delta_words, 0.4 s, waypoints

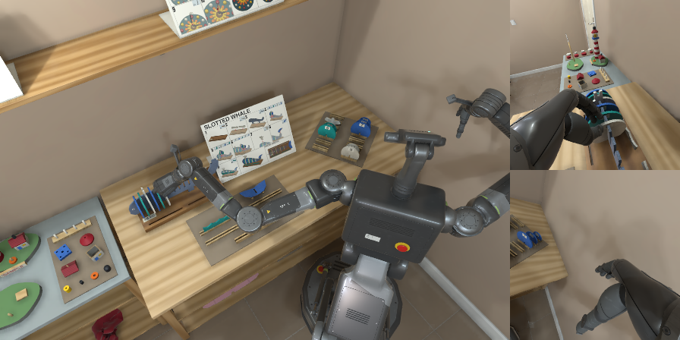R 724 962 944, 0 100 0, 37 0 93, 96, tips 15 -12 123, 21 106 124, 4 106 125, -13 107 122, -28 104 102. L -443 1186 853, -31 88 37, 82 5 57, 8, tips 15 -34 124, 24 -57 125, 7 -57 126, -10 -43 56, -22 -42 51. Base. Camera 1360, -4 79 62, 100 4 0

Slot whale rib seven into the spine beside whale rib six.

R right 0t500500500 L right 39 up 41 away 16 cw 6 open 11t500504500i500493500m499493500r500503508l501502507 B500500500
